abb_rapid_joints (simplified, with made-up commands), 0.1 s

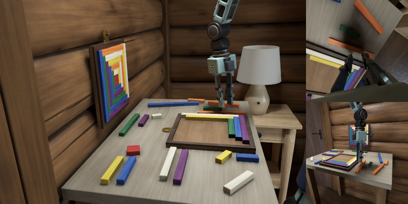R joints 32 44 -5 113 -1 29 13, 352 -263 66, -13 0 -99, -74 -67 9, 32. Torso joints 442. Base. Camera 375 802 403, 24 -92 -30, -97 -24 -5
MoveAbsJ [32.1,44.0,-5.2,112.9,-1.2,29.1,13.4], v10, fine, tool0;
g_MoveTo 32.2;
Set_torso [441.9];
Set_base [0.0,0.0,0.0];

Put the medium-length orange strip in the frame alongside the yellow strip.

MoveAbsJ [38.9,45.3,-1.9,109.4,-4.0,29.6,3.1], v300, fine, tool0;
Set_base [-0.1,-0.1,0.0];
